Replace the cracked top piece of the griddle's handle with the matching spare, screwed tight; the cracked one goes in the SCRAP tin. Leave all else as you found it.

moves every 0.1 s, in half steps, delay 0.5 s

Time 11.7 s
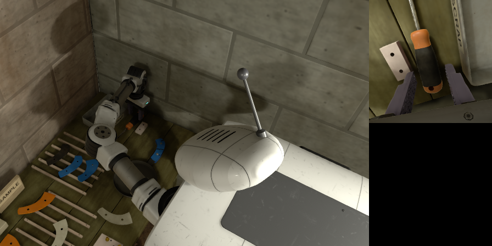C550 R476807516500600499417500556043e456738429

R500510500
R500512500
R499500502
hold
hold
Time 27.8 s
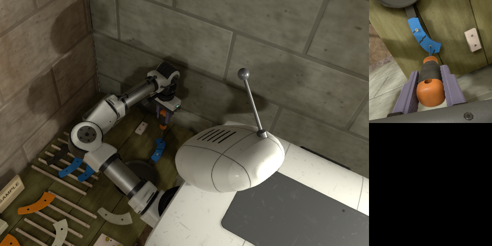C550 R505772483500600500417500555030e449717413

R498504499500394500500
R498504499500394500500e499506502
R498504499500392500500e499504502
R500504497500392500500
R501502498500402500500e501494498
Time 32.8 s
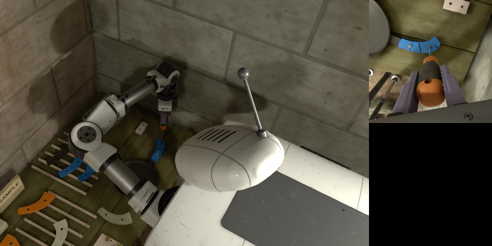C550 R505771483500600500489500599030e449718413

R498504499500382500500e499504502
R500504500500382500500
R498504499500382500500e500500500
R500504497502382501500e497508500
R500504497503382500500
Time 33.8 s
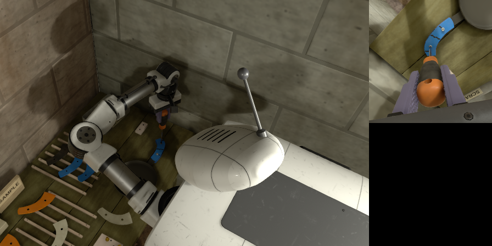C550 R505771483500600501424500435030e449718413

R500492500497556500500
R500496500497594500500e497524510
R502498501499610502500
R502500501499614502500e498516506
R500500500497616500500e499510504
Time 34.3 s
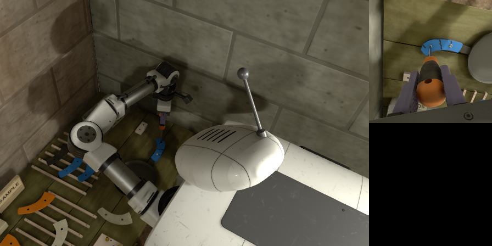C550 R505771483500600500493501400030e449716412

R500500500498614499500
R502500501500614500500
R500500503499614502500e500524510
R502500501499616502500
R500500500497616500500e500504503
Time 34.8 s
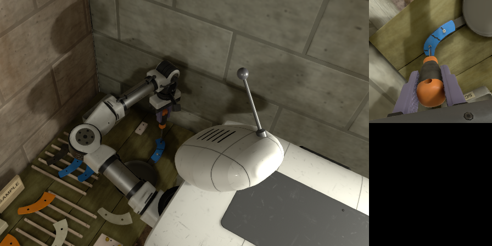C550 R505770483500600500418500443030e448721414

R500500500497614500500e501490498
R500498500500614500500
R502500501500614500500e500502500
R500500500499614502500e501486496
R500498500499614502500
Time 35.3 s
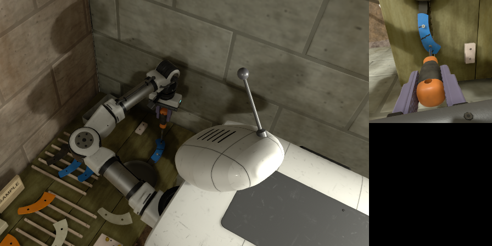C550 R505770483500600500410500544030e448728416

R500500500498616499500e499508502
R500502500497616500500e500494497
R500500500499614502500e500494497
R501498498500614500500
R500500500498616499500e500500500
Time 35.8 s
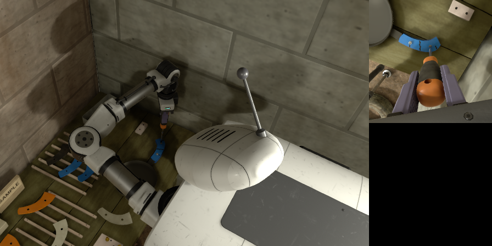C550 R505770483499600500494500600030e448727416

R500500500497616500500e501490498
R500498500499606502500
R500500500500568500500e499510502
hold
hold
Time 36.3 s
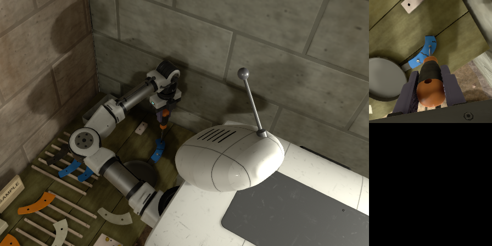C550 R506770483500600500584500554030e448729417

R501498498500500500500
R500500500
R500506500
R498512499500492500500
R500510497500452500500
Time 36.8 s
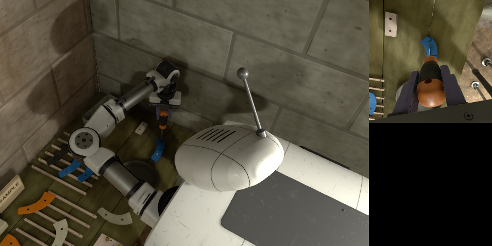C550 R505770483500600500600500494030e448728416

R500504500500408500500e501484496
R500504500500388500500e504470493
R500504500501384498500
R500504500501382498500e504474493
R500504500500382500500e506466492
R502504501500382500500
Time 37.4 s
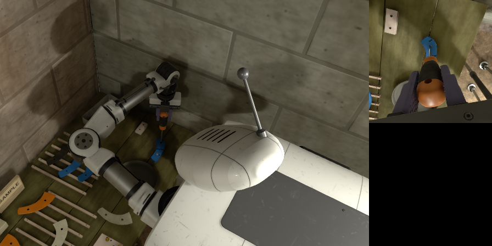C550 R505771483500600500600500509030e447729416

R500504500500382500500e508470494
R500504500500382500500e503494500
R500504500501382498500
R500504500500382500500e500500500
R500504500500382500500e500500500
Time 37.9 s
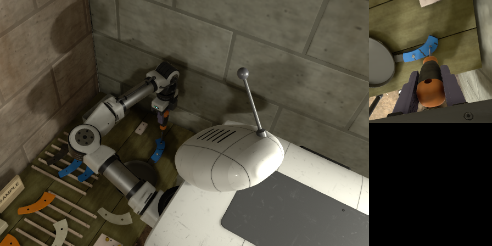C550 R505771483500600500542500591030e448721414

R498504499500382500500
R498504499501382498500e498502499
R498504499501382498500
R498504499500382500500e499506502
R500504500500382500500e497508503
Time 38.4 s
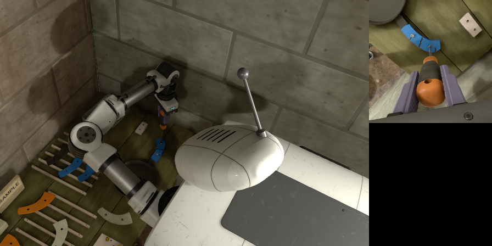C550 R505771483500600500439500579030e449718413

R498504499500382500500
R498504499500382500500e500502500
R500504497500382500500
R501504498500382500500e499506502
R500502497500390500500e497508503
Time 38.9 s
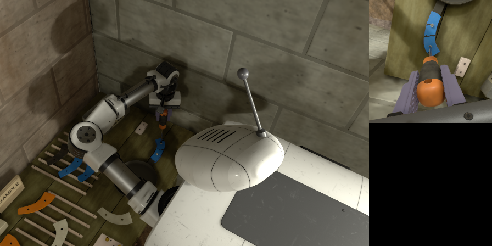C550 R505771483500600500401500484030e449717413

R498498499
R498492499498498499500
R500490500497554500500
R502494501499594502500e498520509
R502500501499612502500e498516506
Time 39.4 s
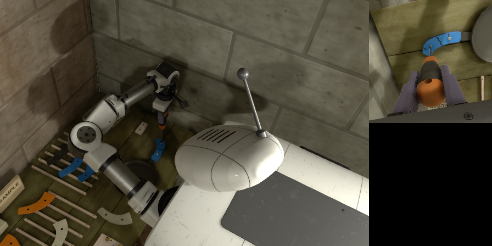C550 R505771483500600501468500405030e449717413

R500500500499614502500e497512503
R500500500497614500500
R502500501497614500500e496526507
R500500503500614500500
R500500500500616500500e498522506
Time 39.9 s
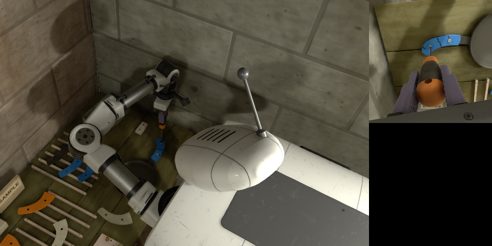C550 R505770483500600500458500409030e448721414

R500500500499616502500e502498501
R500500500499614502500e503490500
R500498500497614500500
R500500500497614500500e500506503
R502500501500614500500e501492498
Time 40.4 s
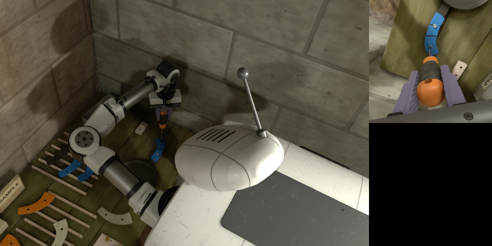C550 R505770483500600500400500492030e448727416

R500500500500616500500e498500499
R500500500499616502500e500500500
R500500500497614500500e501492498
R501498498497614500500e500500500
R501500498498616499500e499508502
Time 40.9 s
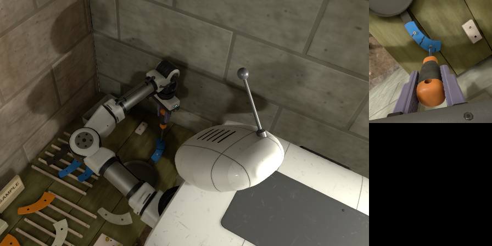C550 R505770483500600500444500583030e448728417

R500502500500616500500e500494497
R500500500500614500500e500496497
R500498500499614502500e499508502
R500500500497608500500e501492498
R500500500498568499500
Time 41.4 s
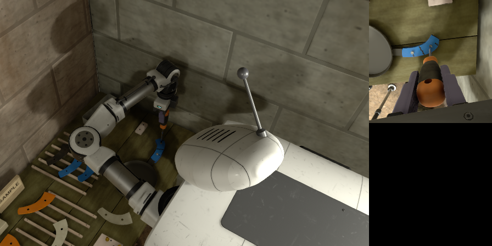C550 R505770483500600500545500589030e448727416

R498498499500524500500
R498500499500504500500
hold
hold
R502506501
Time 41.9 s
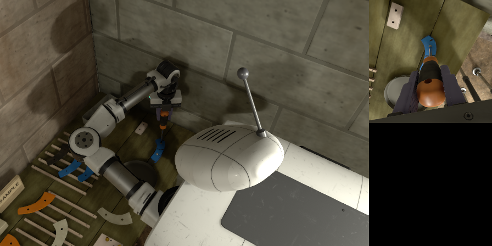C550 R506770483500600500600500505030e448727416

R500512503500492500500
R500510503500452500500e501488496
R500504500501410498500e502474491
R500504500503388500500
R500504500503382500500e505470491
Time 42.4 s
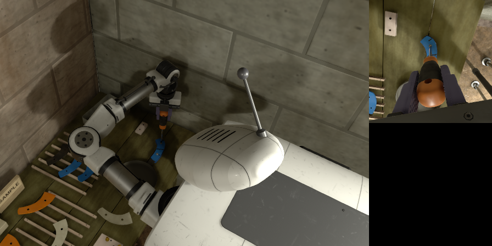C550 R505770483500600500600500494030e448726416

R500504503500382500500
R500504503500382500500e509466492
R500504500503382500500e503488497
R500504500503380500500
R499504502501380498500e500500500
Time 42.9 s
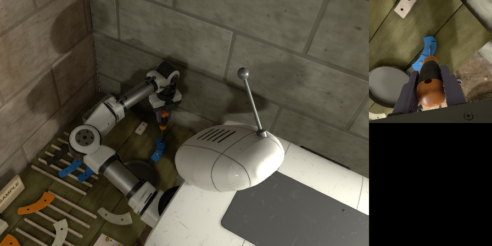C550 R505771483500600500583500556030e448723415

R499504502501382498500e499506502
R500504500502382501500
R500504500502382501500e499504502
R500504500503382500500
R498504499501382498500e497508500
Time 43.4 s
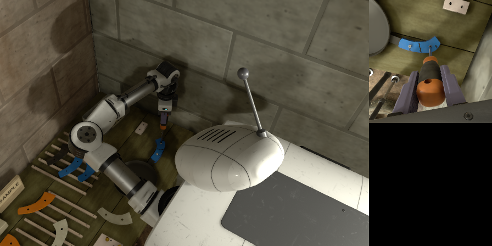C550 R505771483500600500488500599030e449718413

R500504500501382498500
R500504500501382498500
R500504500500382500500e499506502
R500504500501380498500
R498504499501380498500e498502499
